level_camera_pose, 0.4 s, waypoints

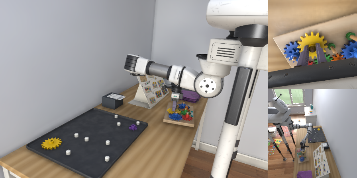R 292 498 1118, 0 100 0, 31 0 95, 21. Base. Camera 553, 2 32 95, 100 -5 0
R573624529500600500531500595021 B500500500

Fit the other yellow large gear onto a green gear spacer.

R573623529500600500531500595036
